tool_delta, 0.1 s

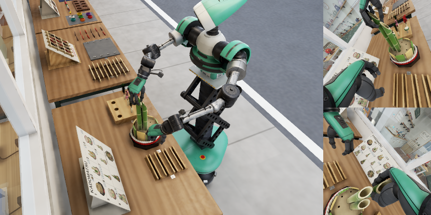R -127 927 1062, -1 100 -3, -62 -3 -78, 16, tips 16 29 124, 24 57 125, 7 63 125, -10 43 56, -22 42 51. L -25 999 850, -2 100 0, 86 2 -51, 37, tips 15 -21 124, 24 -73 125, 7 -72 125, -10 -40 66, -21 -39 60. Base. Camera 1241, 0 67 74, 100 0 0

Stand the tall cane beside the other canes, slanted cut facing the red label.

R500500502500500500486t500502500m500499500r500500500l500500500 L499500500500500500501i500501500r499500499l500500500 B500500500
